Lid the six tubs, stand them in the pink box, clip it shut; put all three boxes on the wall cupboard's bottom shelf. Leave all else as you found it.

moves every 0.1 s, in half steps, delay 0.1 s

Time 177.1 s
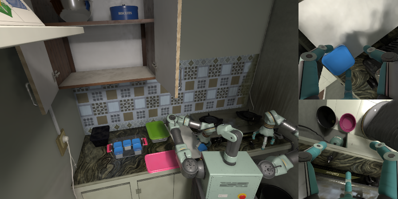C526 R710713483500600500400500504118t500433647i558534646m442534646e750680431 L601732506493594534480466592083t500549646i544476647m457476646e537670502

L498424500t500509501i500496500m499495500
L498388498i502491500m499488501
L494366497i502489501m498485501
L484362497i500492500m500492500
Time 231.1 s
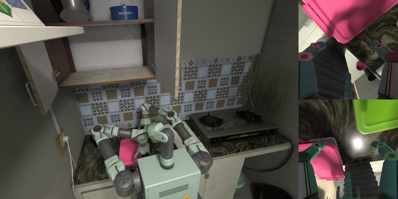C526 R484714524500598479586490450124t500430646i561535646m440535647e538654489 L483714457500598520501480598124t500570647i561465646m439465646e414652449

R501462496e490470498 L500460498e496466499
R503444494e492454498 L500444498e496450497
R503430494e491444496 L502428498e497438495
R505428495e491444496 L502430498e497438495
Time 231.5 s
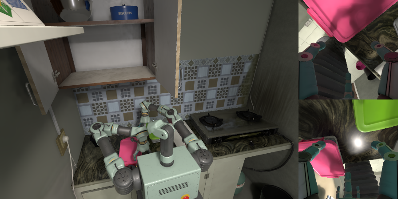C526 R484708524500598479586489450124t500430646i561535646m440535647e537649489 L483708457500598520501480598124t500570647i561465646m439465646e414648449

R503436496e488448498 L502436498e496442497
R503438496e490448498 L502438498e496444499
R503440496e490448498 L502438498e496442499
R503440496e492448498 L502440498e496444499
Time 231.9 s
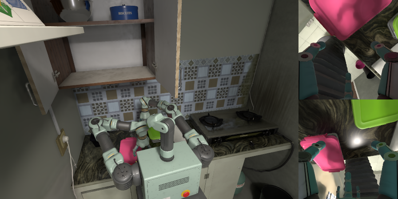C526 R484698524500598479586489450124t500430646i561535646m440535647e537640488 L483698457500598520501480598124t500570647i561465646m439465646e414638448

R503442494e492450498 L503440496e496446499
R503442494e492452498 L503442496e496448499
R503442494e492452498 L503442496e496448499
R503444496e492454500 L502444498e496450499
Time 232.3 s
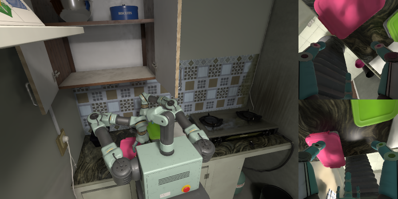C526 R484689524500598479586489450124t500430646i561535646m440535647e537631488 L483689457500598520501480598124t500570647i561465646m439465646e414629448

R505442497e490450500 L500442498e496446499
R505442497e490450500 L500440498e496446499
R505446495e492452500 L500446498e496448499
R503458494e494460501 L503458496e498458502
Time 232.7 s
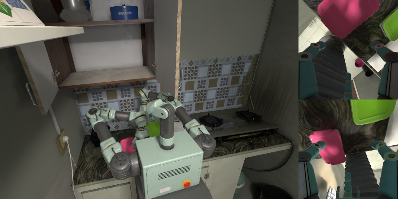C526 R484681524500598479586489450124t500430646i561535646m440535647e537622488 L483681457500598520501480598124t500570647i561465646m439465646e414621448

R503474494 L503474496
hold
hold
hold
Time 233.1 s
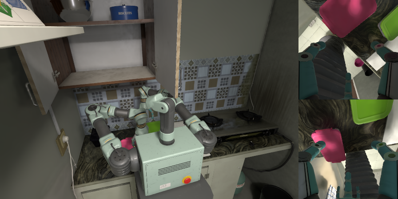C526 R484677524500598479586489450124t500430646i561535646m440535647e538616489 L483677457500598520501480598124t500570647i561465646m439465646e414615449

hold
hold
hold
R531506488498508512500t500505500i496497500m504498500 L473510523503500484500t500495500i496503500m504502500
R557514481493516523500t500513500i489493500m511494500 L443524550504500470500t500487500i489506500m511506500
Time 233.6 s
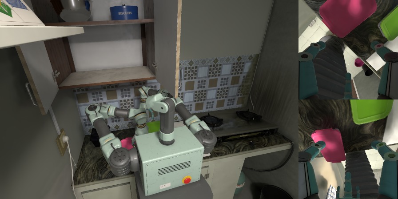C526 R484677524500598479586489450124t500430646i561535646m440535647e538616489 L483677457500598520501480598124t500570647i561465646m439465646e414615449

R582522475491524535500 L416538575505500456500i489506500m511506500
R589524471488528540500t500508500i489494500m510494500 L401542587506502450500i490506500m511506500
R594524469488530540500t500504500i495497500m504497500 L397546590508502449500t500497500i495503500m505503500
R594524467488530542500t500504500i496498500m504498500 L393546589510500447500t500497500i496502500m504502500
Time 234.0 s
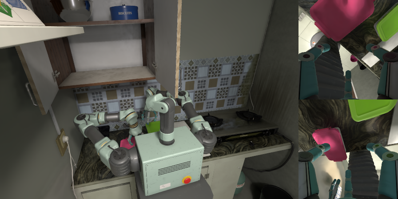C526 R493680521484596476581499442099t500442646i550529646m450529647e560618494 L474681466518596522498478598099t500558647i549471646m450472646e396628436

R596524468488530542500t500497501i495497500m505497500 L393546589510500447500t500501500i495503500m505503500
R596526468488530542500t500514500i474485496m526485496 L392546591510500447500t500486499i475514496m525514496
R596526470488530542500t500503500i500500501m501500500 L392548593510500449500t500497500i500500501m500500501
R596528470490528541500i506504500m494504500 L392548593510500449500i506497501m494496501
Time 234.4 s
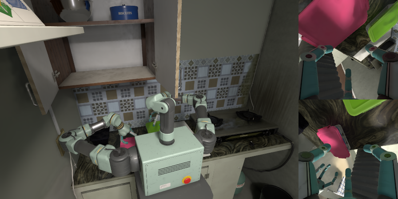C526 R506684517460588475570511429082t500445647i540523646m460523646e590628494 L459688480544586525492476597081t500554647i540477646m460477646e382644417

R596528470490528541500 L395546589510498447500m488493501
R594528469490528541500 L400542582510498447500
R587526472488530542500i502501500m498501500 L412530566514496448500
R582524475488530542500 L425518551518494451500
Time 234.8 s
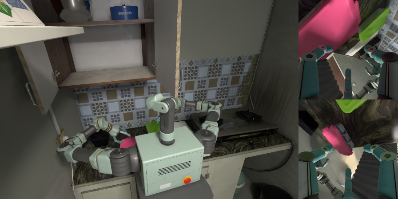C526 R520688513439576478555521419089t500447647i545526646m455526646e613639485 L443695494566570528485475596089t500553647i545474647m455474647e381655410

R574520478490528543500 L441500529525490456500
R567514482494528542500 L455486510530486459500
R555508488500528543500 L465472491534482464500
R544504492504528544500 L473464480536480464500
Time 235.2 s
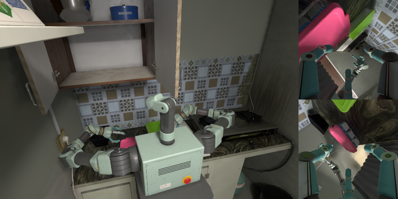C526 R531692510421559485537526411090t500447647i546527646m454527646e630648472 L433697501579548537475470592089t500553647i545474647m455474647e382664408

R535500499508528542500 L478458475536480464500
R526496503510528543500 L481458474536480464500
R521494508510528543500 L483458472534480462500
R517492509510528543500 L483458472534480462500
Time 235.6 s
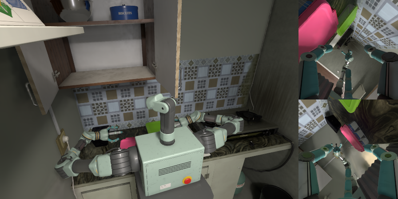C526 R537692510408540498517534408090t500447647i546527646m454527646e639654461 L430691498582525552460460582089t500553647i546474647m455474647e381671397

R515492509510528543500 L483458472534480462500
R512490511510528543500 L483456474536480462500
R510490510512528543500 L483456474536480462500
R510490510512528543500 L485456475536480462500
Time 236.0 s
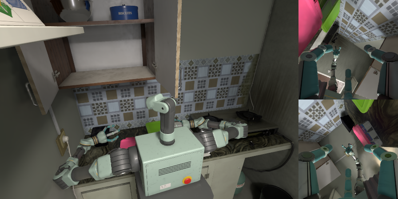C526 R539690512403518513495540409090t500447647i546527646m454526646e642660454 L427684495578498563443455569089t500553647i546474647m455474647e382679387

R510492510512530543500 L485458475536480464500e539568465
R512492511510530543500 L485458475534480464500e545570470
R508492512510530543500 L485458475536480464500e552572475
R506494513510528543500 L485458475536480462500
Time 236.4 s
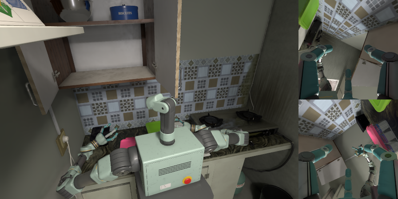C526 R540688515404495528473542413090t500447647i546527646m454526646e642672448 L424677492568472568429456554089t500553647i546474647m455474647e388689381

R497498518510528543500e450612462 L485460475536480462500
R487502524506530540500e437614467 L486462477534480462500
R473508531497532528500 L491468484534480462500
R461510535483534515500 L497478493532480463500
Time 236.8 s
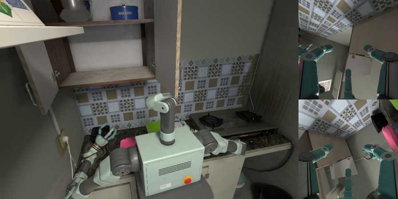C526 R540687518413473541452537421090t500447647i546527646m454526646e636687441 L422670488554448567416462539089t500553647i546474647m455474647e397700379

R447516541471534504500 L505490507518478469500
R436520547464534499500 L513502519498478477500
R427524551460534496500 L522516533479478484500
R422526554458532494500 L532528543463480489500
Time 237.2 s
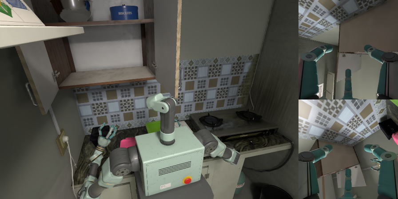C526 R533690525423474558436526427090t500447647i546527646m454526646e626701438 L421668489536433565407474525089t500553647i546474647m455474647e409711381

R418526555458532494500 L540542555457480492500
R417528557458534494500 L545550564453480493500
R417528559460534494500 L548556568451480492500
R417528561460534494500 L549558573448480494500
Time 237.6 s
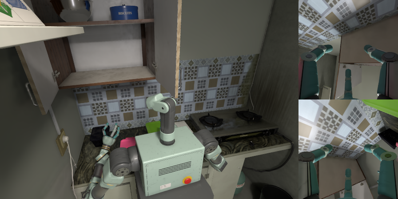C526 R521694534434490574425513435090t500447647i546527646m454527646e605715438 L426673497525445580403483519089t500553647i546474647m455474647e414715380

R417528561460534494500 L549556573448480494500
R419526558460534494500 L551556573448480494500
R439520541470526496500 L551556573450478494500
R465510524 L551558573450478494500
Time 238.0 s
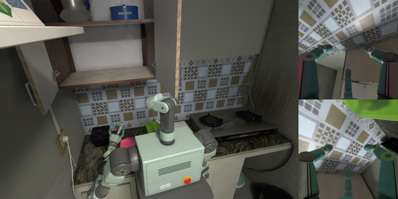C526 R509700544448508585415503448090t500447647i546527646m454527646e576722440 L433683509514468594401492512090t500553647i546474647m455474647e419717385

R486504508 L551556573450478494500
L553556574450480494500
L550552569452482495500e566504588
L545548564456484494500e567500584
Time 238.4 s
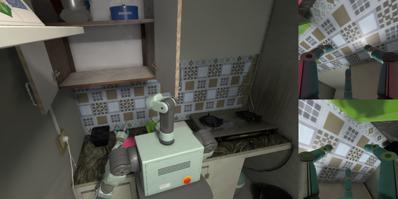C526 R504701547454515587411500453090t500447647i546527646m454527646e565722441 L439693521503492600400497502090t500553647i546474647m455474647e427719396

L535536550466486495500
L526526536474490497500
L515514519
hold
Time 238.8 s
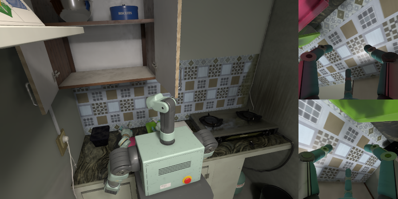C526 R505702547454515588411500454090t500447647i546527646m454527646e565722441 L445700530495512599400500495090t500553647i546474647m454474647e436720407

L504500501
hold
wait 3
R500498500
R498496500e489498504 L498496500
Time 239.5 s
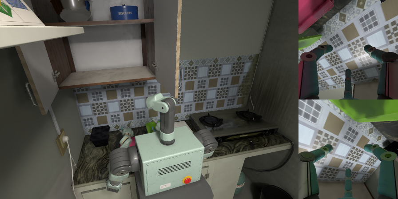C526 R504702547454515588411500454090t500447647i546527646m454527646e565722441 L446701531494515599400500494090t500553647i546474647m454474647e438719409

hold
R498496500
L500498498
hold
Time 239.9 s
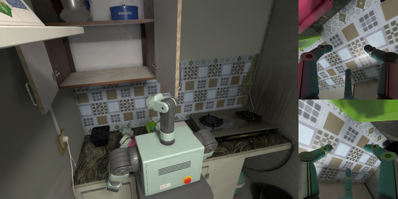C526 R504701547454515588411500454090t500447647i546527646m454527646e564722441 L446701531494515599400500494090t500553647i546474647m454474647e438719409

hold
hold
B496505499
B489514497
R499496494500500500500 B480525494
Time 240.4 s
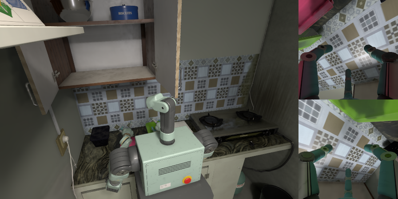C526 R504702547454515588411500454090t500447647i546527646m454527646e563722440 L446702531494516599400500494090t500553647i546474647m454474647e437719408

B472535491
B465544490
R494492491 B460550488
B458552488
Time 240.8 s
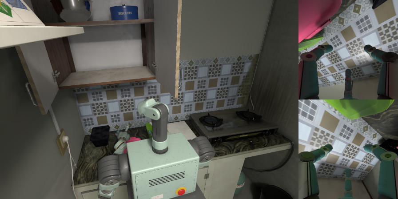C526 R497701531456515589410500456090t500447647i546527646m454527646e555722425 L438701516496515599400500496090t500553647i546474647m454474647e428719396

B458552487
B461549489
B465543490
B472535492
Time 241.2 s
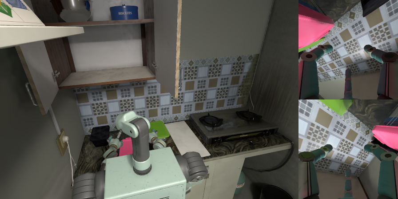C526 R486701510459515590409500459090t500447647i546527646m454527646e541722403 L426701497500515599400500500090t500553647i546474647m454474647e413719378

B479526493
B488516496
hold
hold
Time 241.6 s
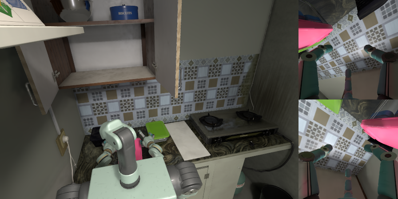C526 R481701500461515591408500461090t500447647i546527646m454527646e533722391 L421701489501515599400500501090t500553647i546474647m454474647e405719369

hold
hold
hold
hold
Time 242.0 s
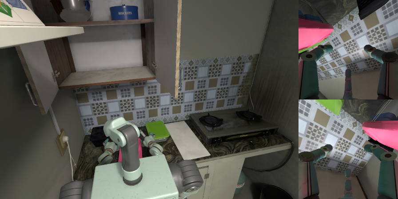C526 R482702502461516591408500460090t500447647i546527646m454527646e533722391 L422702490501516599400500501090t500553647i546474647m455474647e405719368

hold
hold
hold
hold
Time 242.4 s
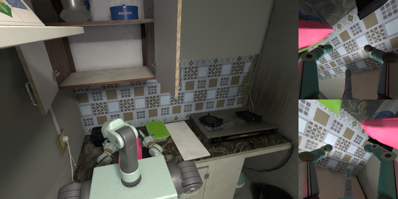C526 R481701501461515591408500460090t500447647i546527646m454527646e533722390 L421701489501515599400500501090t500553647i546474647m454474647e404719368

hold
hold
hold
hold
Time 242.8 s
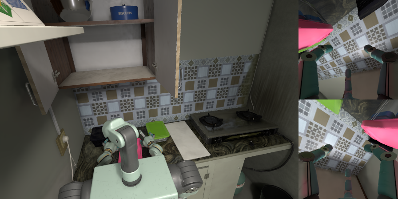C526 R481701501461515591408500460090t500447647i546527646m454527646e533722391 L422701489501515599400500501090t500553647i546474647m454474647e404719368

R500496498 L500496498
hold
Re498508510 Le498508510
Re495516513 Le497516514
R500496498e495526517 L500496498e495524517
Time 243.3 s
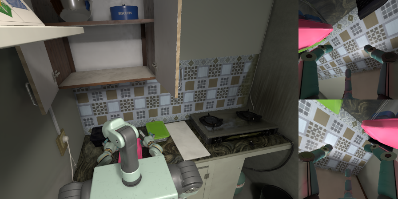C526 R481701501461515591408500460090t500447647i546527646m454527646e533722391 L422701490501515599400500501090t500553647i546474647m454474647e404719368

Re492532521 Le494530521
Re491536525 L500494498e495534526
Re490540529 Le495538527
Re490542531 Le496540532
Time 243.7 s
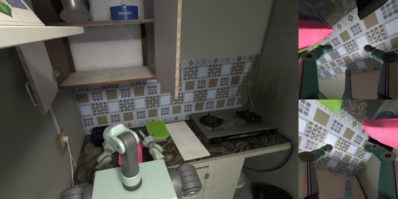C526 R481701501461515591408500460090t500447647i546527646m454527646e532727393 L422701489501515599400500501090t500553647i546474647m454474647e404723370

Re488542532 Le495542534
Re487542534 Le495540534
Re485542534 Le497540534
Re485538534 Le497538534
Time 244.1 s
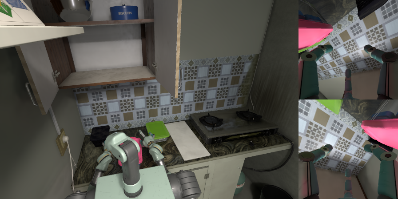C526 R481701501461515591408500460090t500447647i546527646m454527646e530733397 L422701489501515599400500501090t500553647i546474647m455474647e403730375

Re486536532 Le498536532
Re488532530 Le498530530
Re489526526 L500498498e499526526
R501498496e492520521 Le500520520
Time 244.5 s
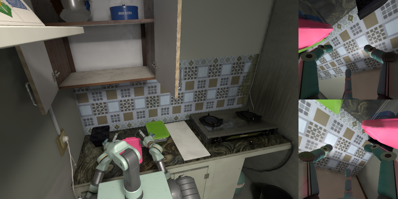C526 R481701501461515591408500460090t500447647i546527646m454527646e527740402 L422701489501515599400500501090t500553647i546474647m454474647e403737380

Re493514515
hold
hold
hold
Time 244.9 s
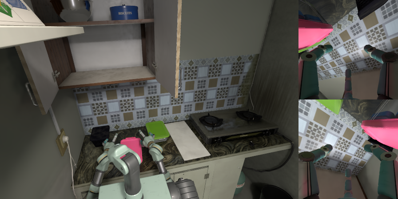C526 R481701501461516591408500460090t500447647i546527646m454527646e527742404 L422701490501515599400500501090t500553647i546474647m454474647e403739382

hold
R504500493 L500500492500502500500
R519506463500506502500 L484510458500508498500
R538512432499510504500 L468526424501514494500
R548524412499516506500 L461554417499516494500
